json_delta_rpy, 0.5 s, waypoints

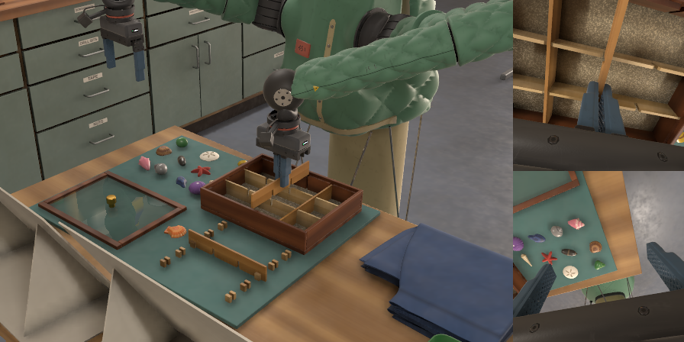R 735 -84 248, 0 0 -100, 0 -100 0, 110. L 642 349 84, 1 0 -100, 12 -99 0, 3. Base. Camera 1596 1264 822, -61 -63 -48, -72 69 0

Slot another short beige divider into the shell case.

{"right": {"position": {"x": -0.2, "y": 0.0, "z": 0.1}, "rotation": {"roll": 0.1, "pitch": -0.1, "yaw": 0.0}}, "left": {"position": {"x": 1.9, "y": 0.5, "z": -26.7}, "rotation": {"roll": 0.0, "pitch": -0.1, "yaw": 0.0}, "grip": 0.00}, "base": {"forward": 0.1, "left": 0.1, "turn_left": 0.0}}
